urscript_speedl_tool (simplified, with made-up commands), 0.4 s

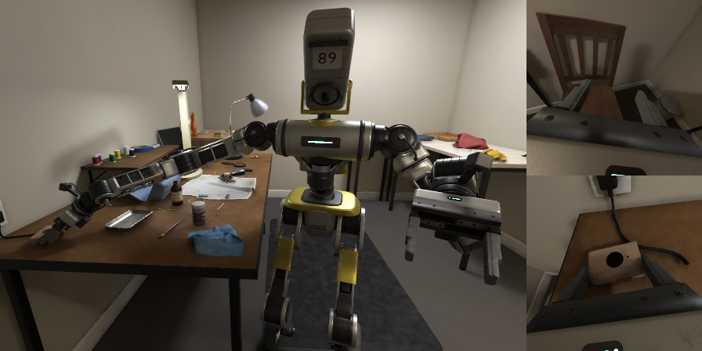R -681 403 734, -78 61 -14, -17 0 99, 90. L 256 211 303, -51 39 -77, -83 0 56, 80. Base. Camera 424, 0 28 96, 100 0 0

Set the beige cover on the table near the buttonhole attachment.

right: speedl(in_tool([0.031, -0.018, -0.055, 0.03, -0.24, -0.03]), a=5)
right: rq_move(62)
left: speedl(in_tool([0.000, 0.000, 0.000, 0.00, 0.00, 0.00]), a=5)
left: rq_move(70)
set_base([0.000, 0.000, 0.000])
